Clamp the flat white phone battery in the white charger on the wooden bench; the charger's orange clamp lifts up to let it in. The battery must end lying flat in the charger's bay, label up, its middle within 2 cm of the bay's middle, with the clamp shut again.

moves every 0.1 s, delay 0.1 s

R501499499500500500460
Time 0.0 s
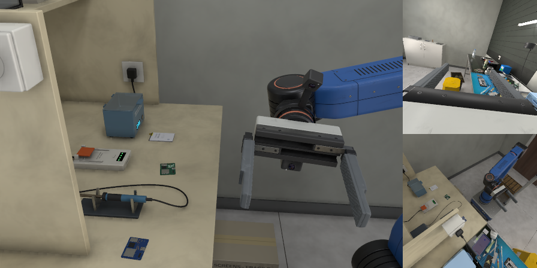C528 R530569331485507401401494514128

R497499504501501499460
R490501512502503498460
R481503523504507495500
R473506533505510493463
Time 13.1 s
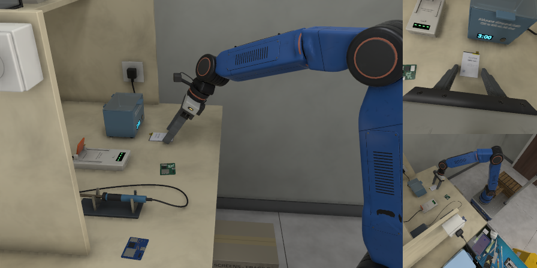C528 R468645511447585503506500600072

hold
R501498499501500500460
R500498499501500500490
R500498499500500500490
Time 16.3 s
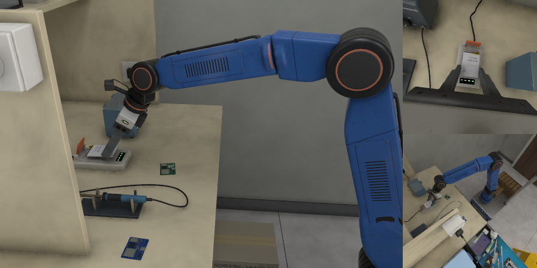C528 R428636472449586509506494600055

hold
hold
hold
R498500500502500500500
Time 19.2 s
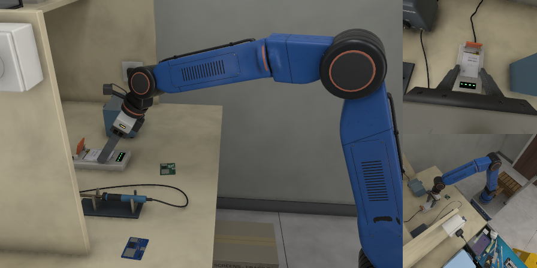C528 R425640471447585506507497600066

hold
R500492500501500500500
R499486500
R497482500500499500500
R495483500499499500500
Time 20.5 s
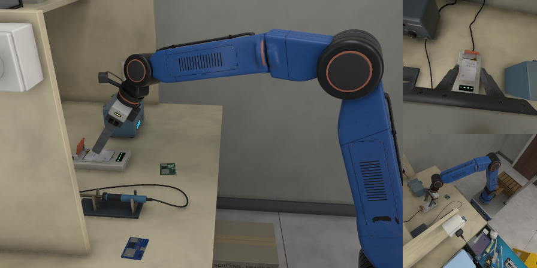C528 R422632472447584504506499600066

R501498499500500500460
R501498499500500500460
hold
R501497499500500500460
hold
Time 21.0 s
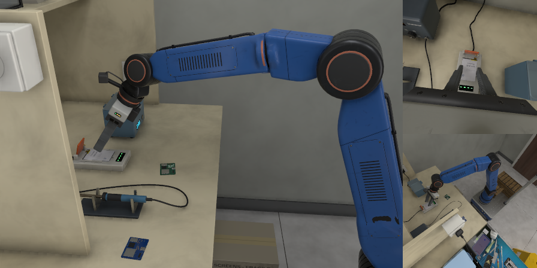C528 R422632472447584504506499600027

hold
hold
R496496499
R489491499500500501500
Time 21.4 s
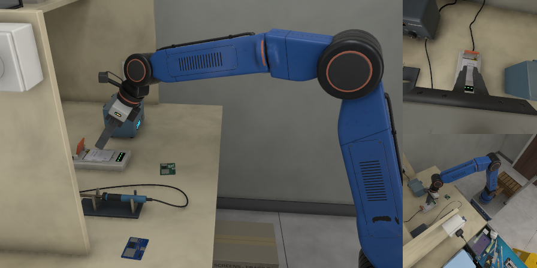C528 R422632472447585504506499600018

R482487500
R477484501500500502500
R474486501
R473488501
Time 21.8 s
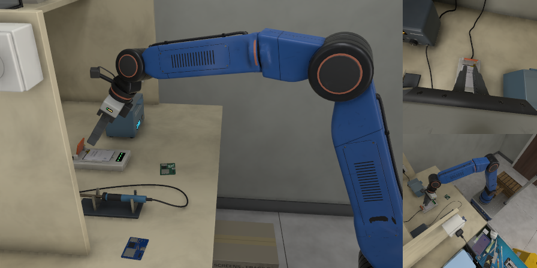C528 R416628472446584504506499600018

R475494501
R478502502
R487507501
R500509499
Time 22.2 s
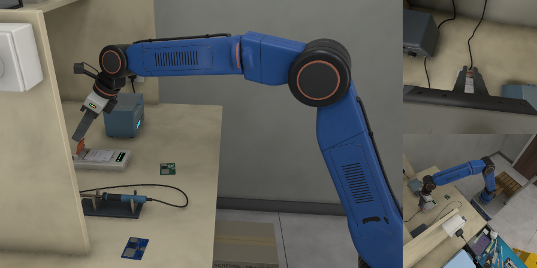C528 R405627472446584504506499600018

R510508498
R514508498
R513508498
R511508498
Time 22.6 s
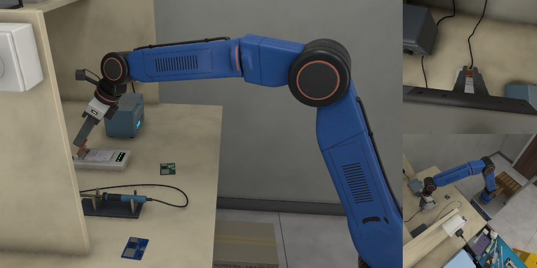C528 R407631472445583504506499600018

R508508499
R506506499
R504504499
R502502499
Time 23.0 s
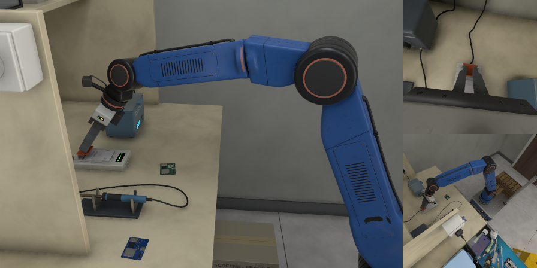C528 R410635472445583504506499600018

R501501499
R500501499
R500501499
hold
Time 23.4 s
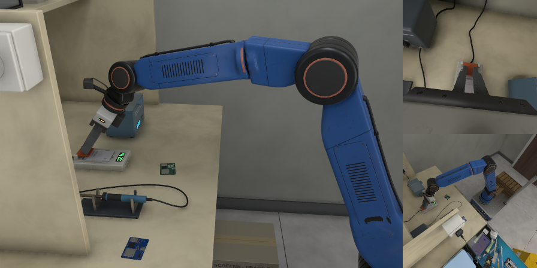C528 R411636472445583504506499600018

hold
R503492499499500499540
R507482499499500499540
R516470499500500499540
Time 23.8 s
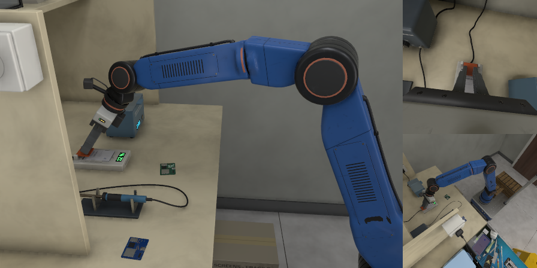C528 R411636472446584503506500600018

R523466497500500498540
R525468497500500498540
R522474497500500498526
R516481498
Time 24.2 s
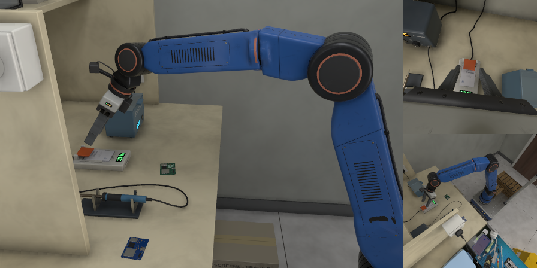C528 R418624472447585503506500600058

R510487498500500499500
R505493499
hold
R501498499
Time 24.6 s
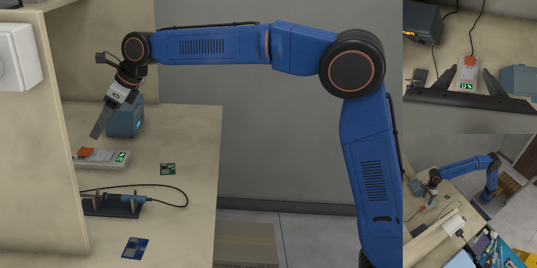C528 R423619471448585503506500600080

hold
hold
hold
hold
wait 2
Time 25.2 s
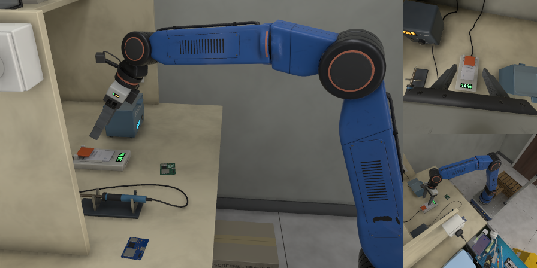C528 R423619471448586503506500600080

hold
hold
hold
hold
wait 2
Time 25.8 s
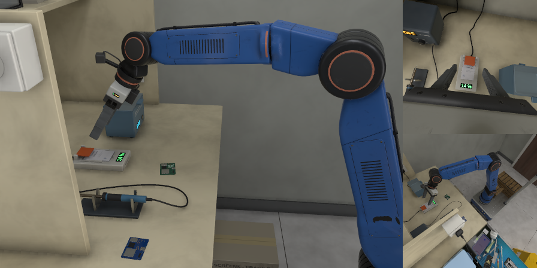C528 R423619471448586503506500600080

hold
hold
hold
hold
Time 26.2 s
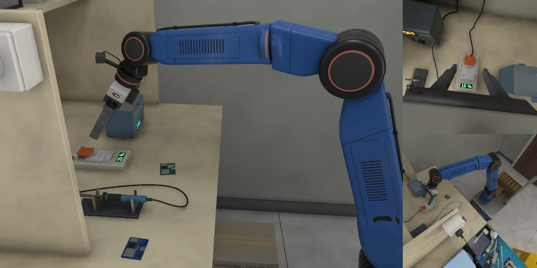C528 R423619471448586503506500600080

done
